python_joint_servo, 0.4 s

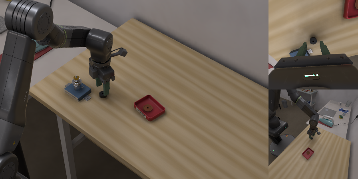R joints -8 47 78 0 55 -147, 609 13 48, -1 0 -100, -42 -91 0, 47. Torso joints 414. Camera -334 -731 1254, 59 38 -71, 55 -84 1
arm.servo_j([-0.142, 0.824, 1.369, 0.003, 0.953, -2.570])
arm.gripper.move(0.047)
torso.move(0.414)

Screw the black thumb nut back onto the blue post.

arm.servo_j([-0.142, 0.835, 1.376, 0.005, 0.929, -2.580])
